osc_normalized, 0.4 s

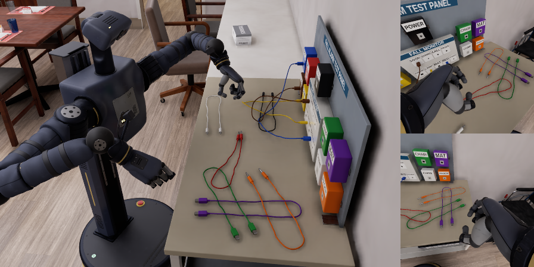R 440 -249 224, 3 50 -87, 100 -7 0, 14, tips 18 26 107, 18 67 108, 6 43 75, -10 40 67, -21 39 59. L 437 247 224, 3 -50 -87, -100 -7 1, 14, tips 17 -26 107, 18 -68 108, 6 -44 74, -10 -40 66, -21 -39 59. Base. Camera 949 -910 941, -40 72 -57, 88 47 -4

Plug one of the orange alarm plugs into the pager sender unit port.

[0.000, 0.000, 0.000, 0.000, 0.000, 0.000, 0.70, 0.000, 0.000, 0.000, 0.000, 0.000, 0.000, 0.000, 0.000, 0.000, 0.000, 0.000, 0.000, 0.000, 0.000, 0.000, -0.002, 0.001, -0.001, 0.000, 0.000, 0.000, 0.70, 0.000, 0.000, 0.000, 0.000, 0.000, 0.000, 0.000, 0.000, 0.000, 0.000, 0.000, 0.000, 0.000, 0.000, 0.000, 0.000, 0.000, 0.058]
